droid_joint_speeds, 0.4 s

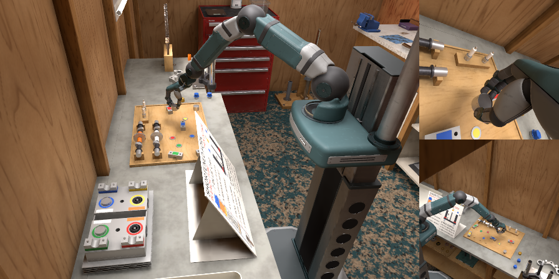R joints 43 59 82 2 0, 569 -451 111, 0 -1 -100, 74 -68 1, 25, tips 16 25 124, 24 65 125, 7 66 125. Torso joints 759. Base. Camera 533 872 846, -8 -81 -58, -100 9 2

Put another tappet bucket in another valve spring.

[-0.39, -0.44, 0.60, -0.15, 0.01, 0.89, 0.000, 0.000, 0.000, 0.000, 0.000, 0.000, 0.000, 0.000, 0.000, 0.000, 0.000, 0.000, 0.000]
